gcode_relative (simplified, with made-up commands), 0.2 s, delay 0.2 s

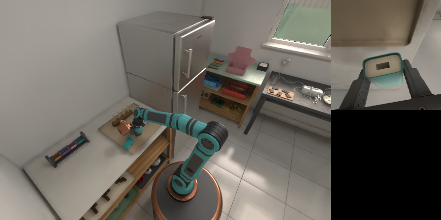R 416 234 891, -17 61 -78, -89 -44 -14, 49. Base. Camera -299 444 1835, 59 -45 -67, -60 -80 0

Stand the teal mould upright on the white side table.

G91 G1 X-1.8 Y7.5 Z-0.8 A-4.2 B-6.1 C4.4 S43.5
